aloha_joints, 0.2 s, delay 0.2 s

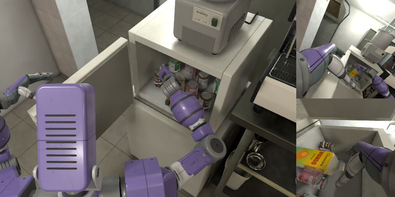R joints 72 58 -37 96 31 -54 -25, 653 -409 248, 52 -64 -56, 79 61 3, 96, tips 15 -12 123, 21 106 124, 4 106 125, -12 107 122. L joints 73 26 7 122 80 -88 67, 453 107 474, -4 -94 -35, -98 10 -16, 96, tips 15 12 123, 21 -106 124, 4 -106 125, -13 -107 122. Torso joints 453. Camera -210 -175 1155, 63 -7 -77, -15 -99 -3
[1.267, 0.451, 0.120, 2.122, 1.398, -1.544, 1.163, 1.00, 0.015, 0.012, 0.123, 0.021, -0.106, 0.124, 0.004, -0.106, 0.125, -0.013, -0.107, 0.122, 1.256, 1.004, -0.640, 1.667, 0.547, -0.943, -0.441, 1.00, 0.015, -0.012, 0.123, 0.021, 0.106, 0.124, 0.004, 0.106, 0.125, -0.012, 0.107, 0.122, 0.453]

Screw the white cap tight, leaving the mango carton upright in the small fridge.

[1.267, 0.451, 0.120, 2.122, 1.398, -1.544, 1.163, 1.00, 0.015, 0.012, 0.123, 0.021, -0.106, 0.124, 0.004, -0.106, 0.125, -0.013, -0.107, 0.122, 1.126, 1.018, -0.635, 1.736, 0.313, -0.840, -0.356, 1.00, 0.015, -0.012, 0.123, 0.021, 0.106, 0.124, 0.004, 0.107, 0.125, -0.012, 0.107, 0.122, 0.453]
